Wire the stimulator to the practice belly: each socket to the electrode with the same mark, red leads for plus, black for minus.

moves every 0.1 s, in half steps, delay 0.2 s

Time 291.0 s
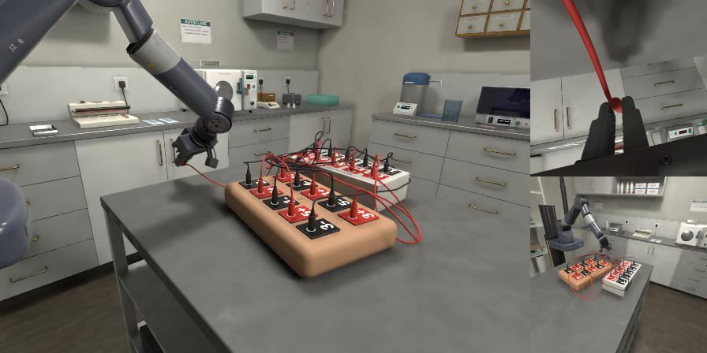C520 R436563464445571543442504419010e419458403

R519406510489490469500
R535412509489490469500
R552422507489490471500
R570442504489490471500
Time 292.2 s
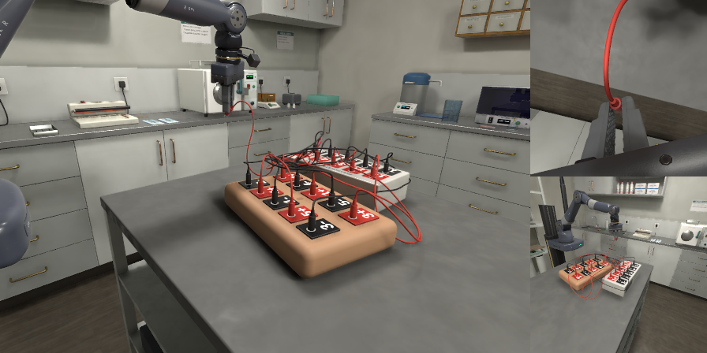C520 R478532467499599514469513406010e416457406

R599502497489490469500
R597504499489492469500
R597508499489492467500
R597518499491490467500
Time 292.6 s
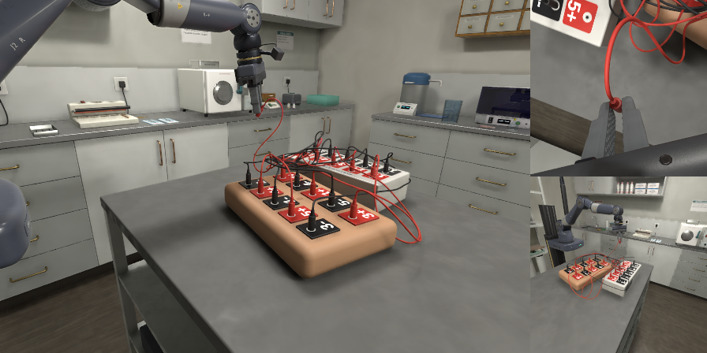C520 R499532467520598506479511403010e423468410

R592534500491490469500
R574556505489490469500
R553572509489490469500
R533570509489490469500
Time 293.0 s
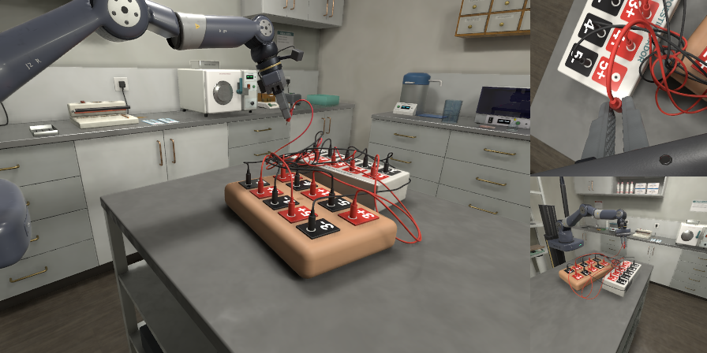C520 R520538467542591501488506401010e429482414

R518558506491490471500
R504530504496492482500
R498510502
hold
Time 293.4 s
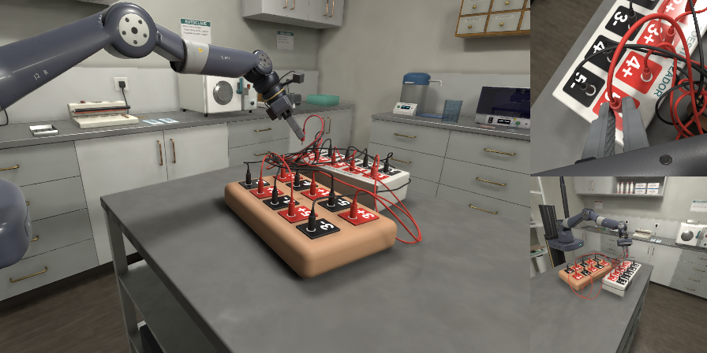C520 R526552469561580498496500400010e428484417

hold
R496516498
R492528499
R494526499
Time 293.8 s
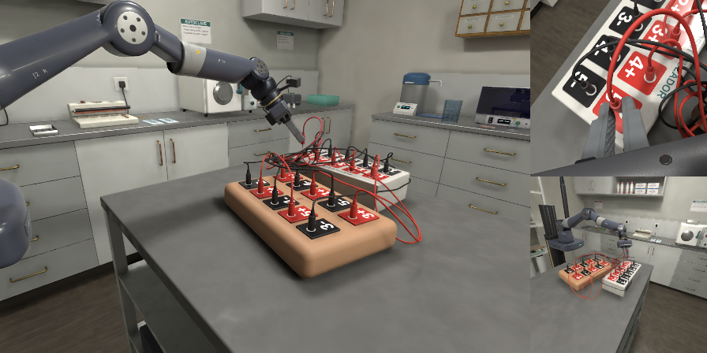C520 R526553469562579499497500400010e428484417

R498512498
R498508498
R498508498
R498510498
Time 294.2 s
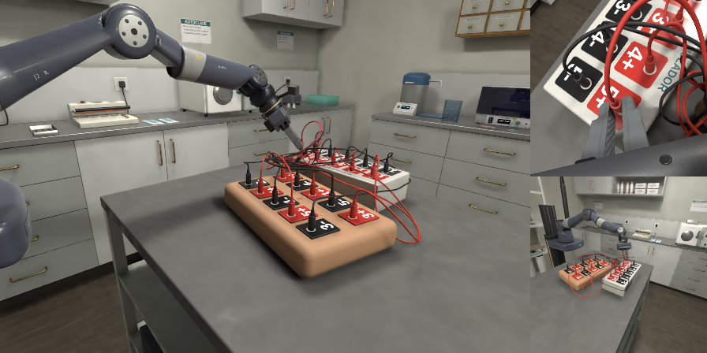C520 R526558469562579498497500400010e428486417

R498512498
R498516498
R498522498
R498532500
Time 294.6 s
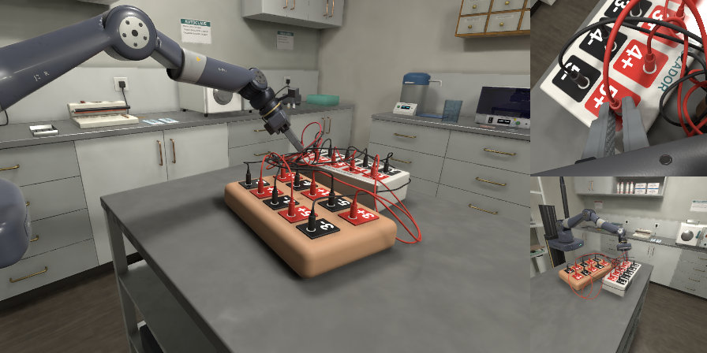C520 R526559469562578498497500400010e428486418

R496536500
R496536498
hold
hold
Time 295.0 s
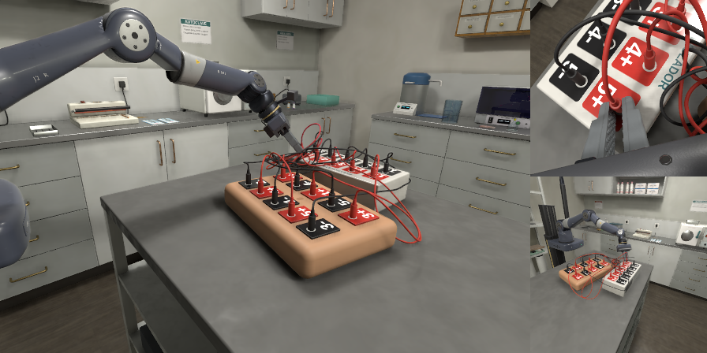C520 R526562469564577498497501400010e428487418

R496514498
R496504498
R496498498
R496496498
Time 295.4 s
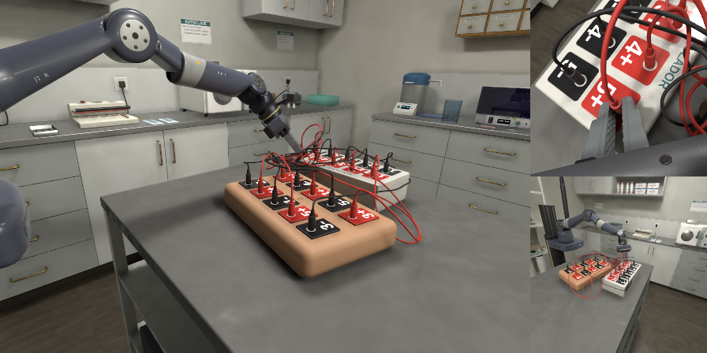C520 R526562469563578498497500400010e428487418

hold
hold
R496496498500500502517
hold
hold
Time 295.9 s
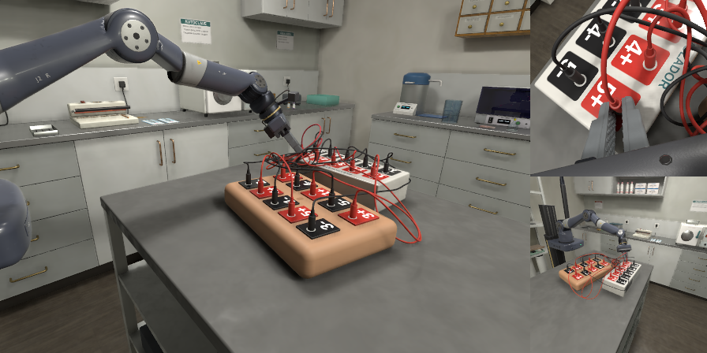C520 R526562469562579498497500400010e428487418

hold
hold
hold
R492490499
R480476498
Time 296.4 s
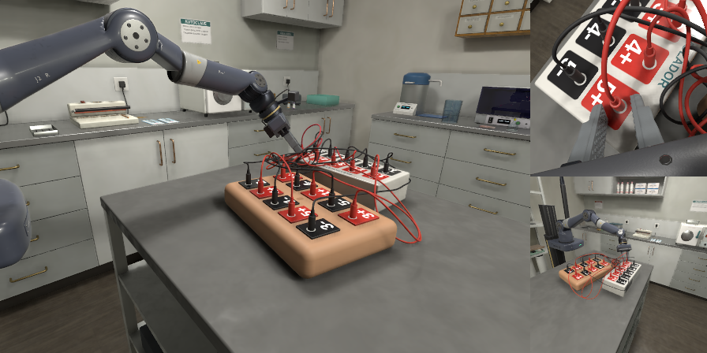C520 R525561469561579498497500400027e428487418

R466456499
R454440500
R446430501
R446426499
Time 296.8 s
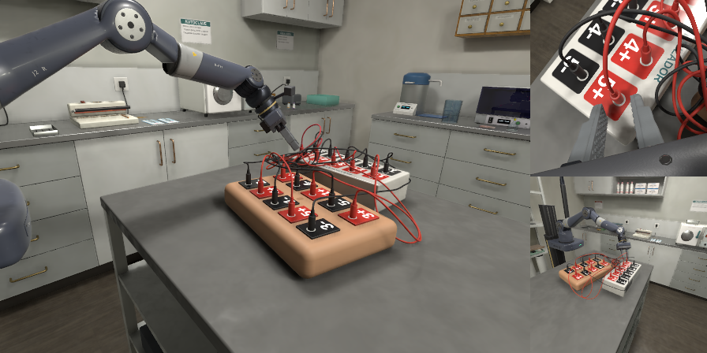C520 R520555469561579498497500400027e424477417

R450426500
R454422500
R468438499
R484470497
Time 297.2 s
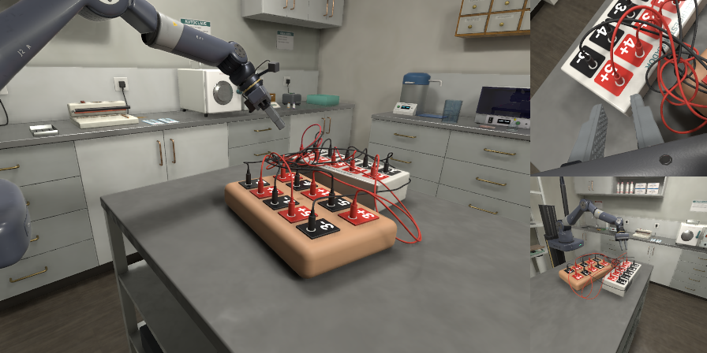C520 R509539470562579498497500400027e415463414

hold
R500500498
hold
hold
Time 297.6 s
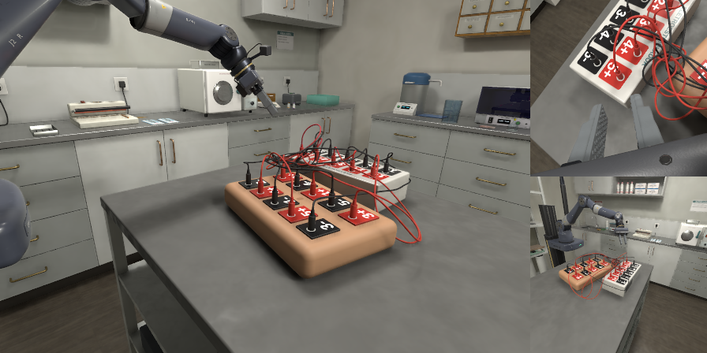C520 R506533470561579498497500400027e413461413

hold
hold
hold
hold
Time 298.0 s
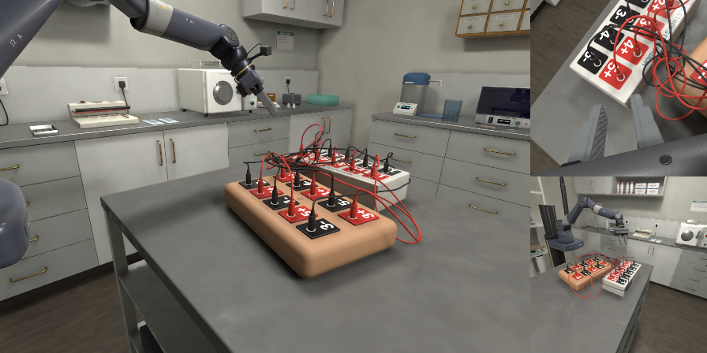C520 R506533470561579498497500400027e413461413

hold
hold
hold
hold
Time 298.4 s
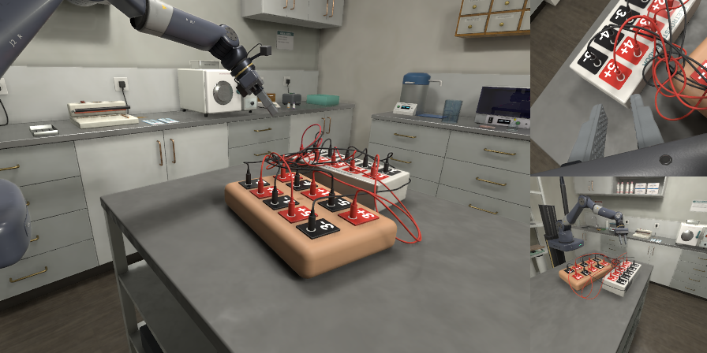C520 R506533470561579498497500400027e413461413

done
